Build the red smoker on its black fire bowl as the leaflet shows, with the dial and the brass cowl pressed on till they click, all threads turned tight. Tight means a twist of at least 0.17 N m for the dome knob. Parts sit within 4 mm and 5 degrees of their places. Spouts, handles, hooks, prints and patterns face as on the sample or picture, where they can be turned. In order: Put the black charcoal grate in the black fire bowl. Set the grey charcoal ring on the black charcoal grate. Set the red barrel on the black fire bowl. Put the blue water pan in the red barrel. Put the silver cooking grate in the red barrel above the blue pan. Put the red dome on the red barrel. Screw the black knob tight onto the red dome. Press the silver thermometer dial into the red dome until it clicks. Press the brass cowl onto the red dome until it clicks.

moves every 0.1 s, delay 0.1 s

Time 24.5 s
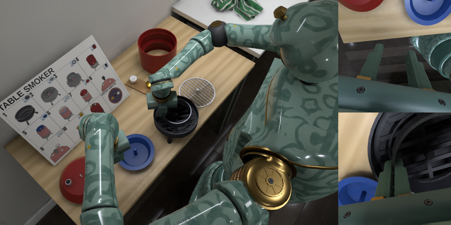C558 R493728386502600501600498509003e544665435 L456690323500600500586500550036e474630254

R500509500
hold
hold
hold
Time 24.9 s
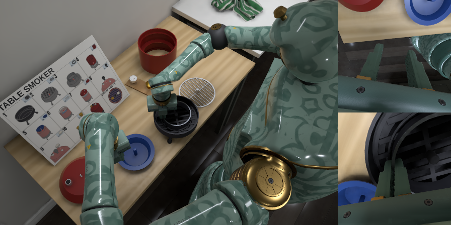C558 R493732386501600501600498509003e545667434 L456690323500600500586500550036e474630254

hold
R501500500500500499517
hold
hold
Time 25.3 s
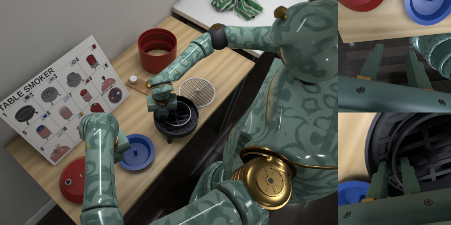C558 R493732386502600501600498509020e545667434 L456690323500600500586500550036e474630254

hold
R500497500
R500488500
R501478501500500501508
R502467508500501501500
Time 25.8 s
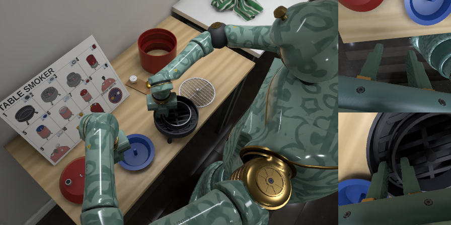C558 R493727387502600501600498509028e544664435 L456690323500600500586500550036e474630254

R503462518
R505467531500501500500
R507475542
R509483548500501500500
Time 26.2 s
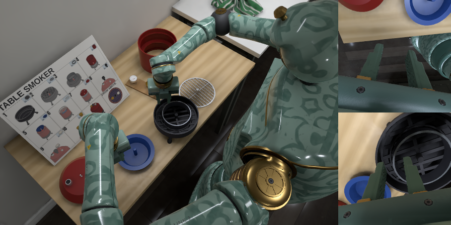C558 R495713399501600501600499508028e549655446 L456690323500600500586500550036e474630254

R509490550
R508493551500502500500
R508495551
R509498551500501500500
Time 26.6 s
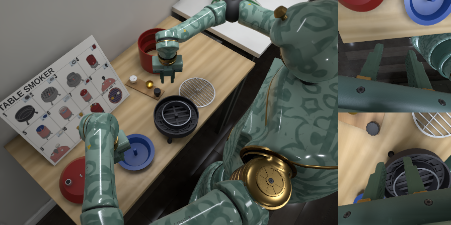C558 R499710421501600501600499506028e561651457 L456690323500600500586500550036e474630254

R509500551500501500500
R509500552500502500500
R508501552
R508501551500501501500
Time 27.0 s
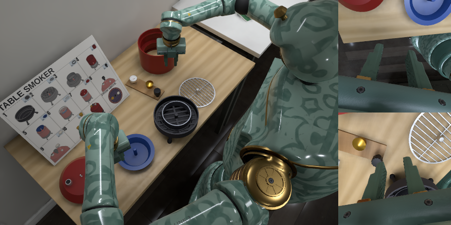C558 R502710443501600500600499504028e571649463 L456690323500600500586500550036e474630254

R509501551500501501500
R509501551500501500500
R508501550500501500500
R508501549501502500500
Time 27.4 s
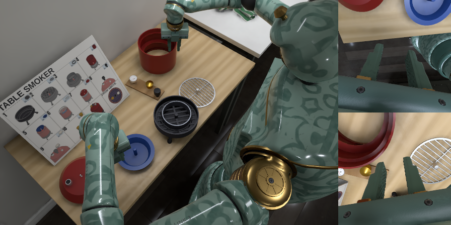C558 R506711466500600499600500502028e578648467 L456690323500600500586500550036e474630254

R508502545
R507501535
R504501521
R502500509
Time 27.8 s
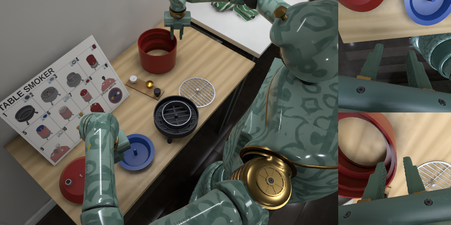C558 R509711481500600500600500501028e579647467 L456690323500600500586500550036e474630254

hold
R500499500
hold
R500501499
R501508499
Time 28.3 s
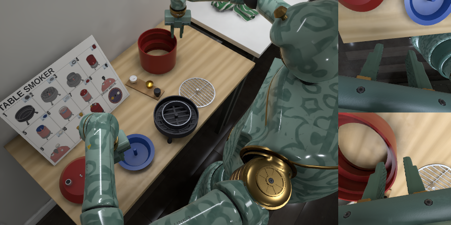C558 R509711482500600500600500501028e579647467 L456690323500600500586500550036e474630254

R501515498
R501519498
R501520499
R501517500
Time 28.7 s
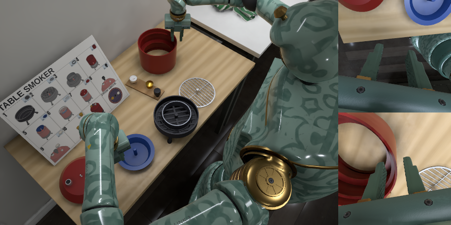C558 R509718481500600500600500501028e579651466 L456690323500600500586500550036e474630254

R501513500
R500507500
hold
hold
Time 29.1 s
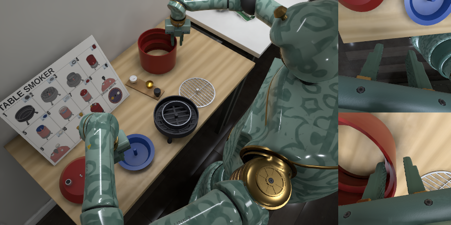C558 R509723481500600500600500501028e578653466 L456690323500600500586500550036e474630254

R501499499500501500472
hold
hold
hold
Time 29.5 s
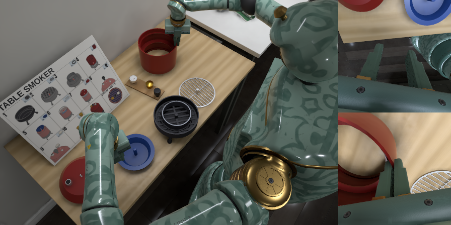C558 R509723481500600500600500500002e579653466 L456690323500600500586500550036e474630254

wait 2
R500489499500498500500
R500478496500495500500
R499464487500489502500
R500454475500485504500
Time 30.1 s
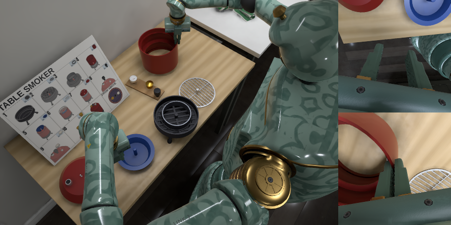C558 R510716479503600500600497508004e579649467 L455690323500600500586500550036e474630254

R501453465500483504500
R501459460499483503500
R502466457499483502500
R501468454499484503500
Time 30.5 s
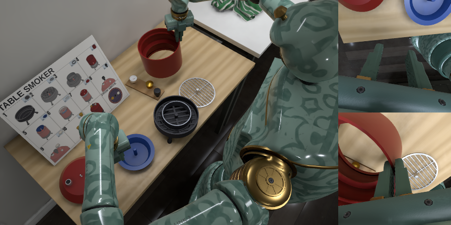C558 R511700463503600501594497533005e581641468 L456690323500600500586500550036e474630254

R502471452499483503500
R503474451499483503500
R503480449499483502500
R503486448498483502500
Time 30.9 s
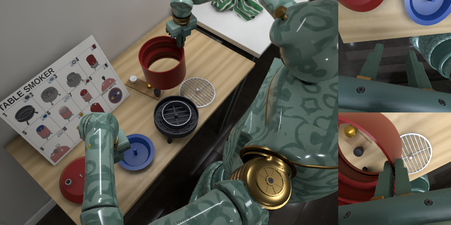C558 R512691442502600502583497556005e578637468 L456690323500600500586500550036e474630254

R504492447498483502500
R505497447498483502500
R505500449498484502500
R505502453498485502500
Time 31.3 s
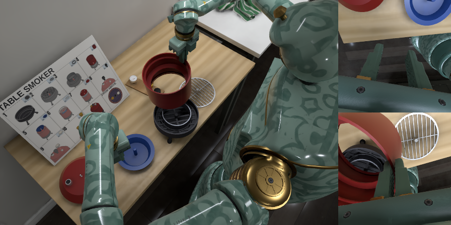C558 R513690423502600502568497573005e572636465 L456690323500600500586500550036e474630254

R503502464498489502500
R502501477497493502500
R501499489498497502500
hold
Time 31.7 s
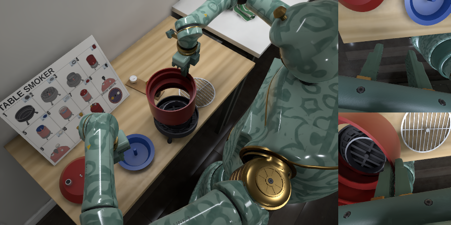C558 R514693410501600502557498582004e564638461 L456690323500600500586500550036e474630254

hold
R500496500497500502500
hold
R500497499497500502500
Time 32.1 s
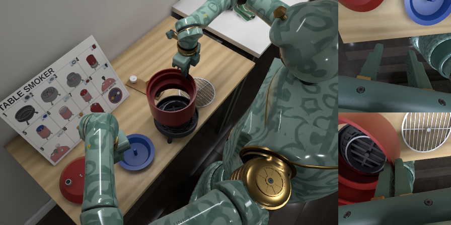C558 R514692410501600501557499582004e564638461 L456690323500600500586500550036e474630254

hold
R501497498497500502500
R503497497496500503500
R505498496495500503500
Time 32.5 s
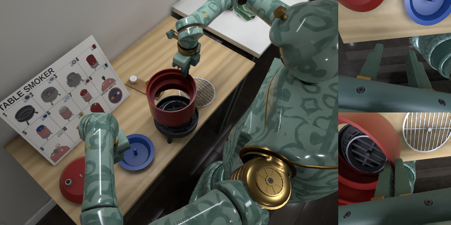C558 R515693409500600499557501582004e566639462 L456690323500600500586500550036e474630254

R508498494494500504500
R509499493494500504500
R509499492494500504500
R508499493494500504500
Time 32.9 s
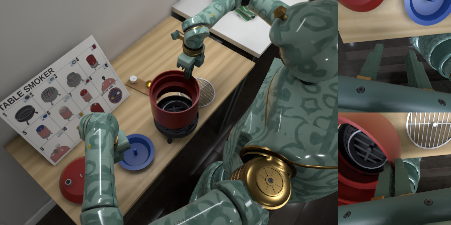C558 R518693407496600494557508582004e570642464 L456690323500600500586500550036e474630254

R505498495
R504498497
hold
hold
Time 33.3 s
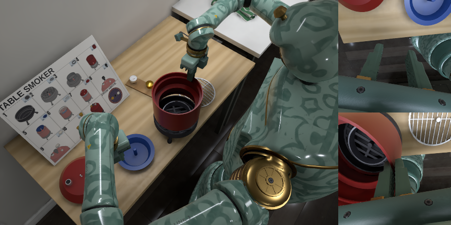C558 R520694406495600492557510582005e571643464 L456690323500600500586500550036e474630254

hold
hold
R500496499497500502500
R500496498
hold
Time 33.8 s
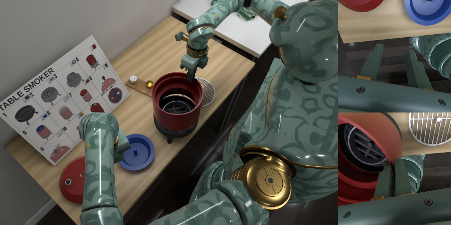C558 R520694406494599491557510581005e571643464 L456690323500600500586500550036e474630254

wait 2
R499500497
R498504496
R499506497
R500506499
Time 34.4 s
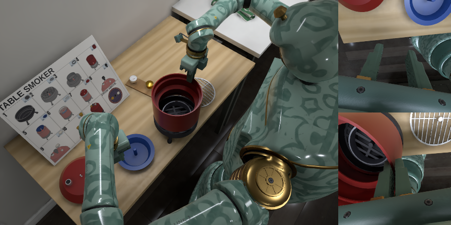C558 R519695405494599491557511581005e570644464 L456690323500600500586500550036e474630254

R501505499
R501504500
R502503501
R502502501
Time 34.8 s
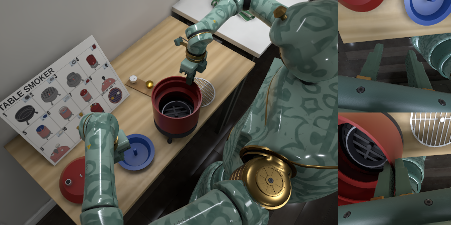C558 R519699405494599491557511581005e571646464 L456690323500600500586500550036e474630254

R502500501
hold
hold
hold
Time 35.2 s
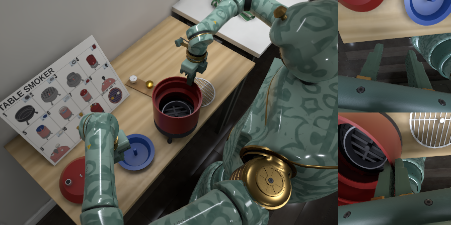C558 R520700406494599491557511581004e572647464 L456690323500600500586500550036e474630254

R500500499501500500518
hold
R501500499499500500500
hold
